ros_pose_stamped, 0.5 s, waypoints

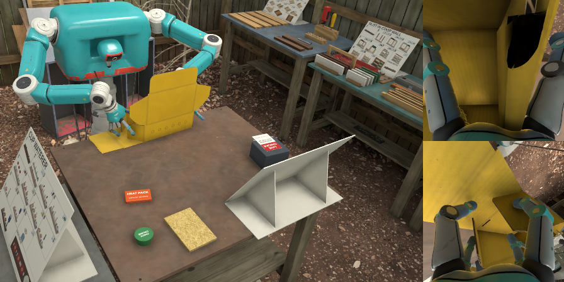R 481 -73 806, -3 50 -87, -7 86 50, 78, tips 0 -45 123, 51 0 123, 0 47 123, -58 0 123. L 467 202 774, 1 -2 -100, -73 68 -2, 126, tips 0 96 107, 100 0 104, 0 -95 110, -105 0 99. Base. Camera 1822 -606 1706, -67 50 -55, 54 84 9
right_pose: {position: {x: 0.4806, y: -0.0733, z: 0.8058}, orientation: {x: 0.039, y: -0.965, z: -0.258, w: 0.007}}
right_gripper: {position: 0.0784}
right_thumb: {thumb_x: 0.0000, thumb_y: -0.0448, thumb_z: 0.1233}
right_index: {index_x: 0.0508, index_y: 0.0000, index_z: 0.1231}
right_middle: {middle_x: 0.0000, middle_y: 0.0470, middle_z: 0.1232}
right_ring: {ring_x: -0.0577, ring_y: 0.0000, ring_z: 0.1230}
left_pose: {position: {x: 0.4670, y: 0.2019, z: 0.7744}, orientation: {x: -0.397, y: 0.918, z: -0.011, w: 0.002}}
left_gripper: {position: 0.1261}
left_thumb: {thumb_x: 0.0000, thumb_y: 0.0962, thumb_z: 0.1066}
left_index: {index_x: 0.1005, index_y: 0.0000, index_z: 0.1043}
left_middle: {middle_x: 0.0000, middle_y: -0.0952, middle_z: 0.1095}
left_ring: {ring_x: -0.1048, ring_y: 0.0000, ring_z: 0.0992}
base: {forward: 0.0000, left: 0.0000, turn_left: 0.000}

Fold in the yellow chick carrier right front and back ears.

right_pose: {position: {x: 0.4810, y: -0.0670, z: 0.8051}, orientation: {x: 0.040, y: -0.964, z: -0.263, w: 0.005}}
right_gripper: {position: 0.0697}
right_thumb: {thumb_x: 0.0000, thumb_y: -0.0413, thumb_z: 0.1233}
right_index: {index_x: 0.0462, index_y: 0.0000, index_z: 0.1231}
right_middle: {middle_x: 0.0000, middle_y: 0.0379, middle_z: 0.1227}
right_ring: {ring_x: -0.0512, ring_y: 0.0000, ring_z: 0.1236}
left_pose: {position: {x: 0.4643, y: 0.2020, z: 0.7632}, orientation: {x: -0.393, y: 0.920, z: -0.005, w: 0.002}}
left_thumb: {thumb_x: 0.0000, thumb_y: 0.0963, thumb_z: 0.1066}
left_index: {index_x: 0.1071, index_y: 0.0000, index_z: 0.0915}
left_middle: {middle_x: 0.0000, middle_y: -0.1065, middle_z: 0.0921}
left_ring: {ring_x: -0.1065, ring_y: 0.0000, ring_z: 0.0919}
base: {forward: 0.0000, left: 0.0000, turn_left: -0.001}
